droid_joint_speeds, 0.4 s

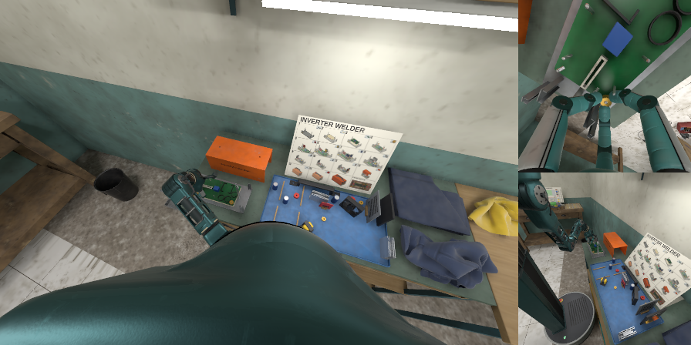R joints -56 19 91 -32 -78 -124, 394 361 39, 7 13 -99, -100 0 -8, 14, tips 0 -13 151, 15 8 151, -13 8 152. Torso joints 703. Base. Camera 98 13 764, 53 10 -84, 19 -98 0

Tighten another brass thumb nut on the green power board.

[-0.04, 0.06, -0.09, -0.16, -0.16, 0.29, 0.89, 0.000, -0.021, 0.008, 0.029, 0.017, 0.014, -0.029, 0.017, 0.014, 0.000, 0.000, 0.000, 0.000]
